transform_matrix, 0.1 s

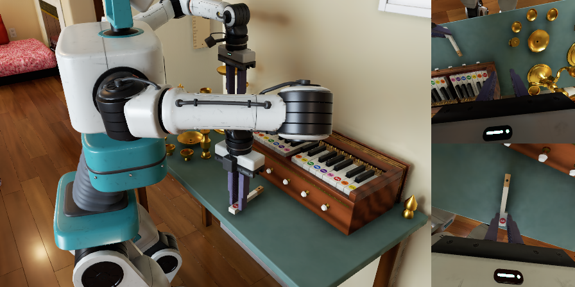R 310 -124 31, 0 0 -100, 48 -88 -1, 20. L 401 150 209, 0 0 -100, -28 96 0, 40. Base. Camera 27 -876 658, 25 84 -48, 96 -29 -2
right matrix: 0.878 0.480 -0.004 0.310 0.480 -0.878 0.004 -0.124 -0.001 -0.006 -1.000 0.031; gripper: 0.020
left matrix: -0.959 -0.285 0.002 0.401 -0.285 0.959 0.001 0.150 -0.002 0.000 -1.000 0.209; gripper: 0.040
base: 0.000 0.000 0.000

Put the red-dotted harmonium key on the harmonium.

right matrix: 0.879 0.476 -0.003 0.312 0.476 -0.879 0.004 -0.124 -0.001 -0.005 -1.000 0.067; gripper: 0.000
left matrix: -0.959 -0.285 0.002 0.400 -0.285 0.959 0.001 0.150 -0.003 0.000 -1.000 0.209
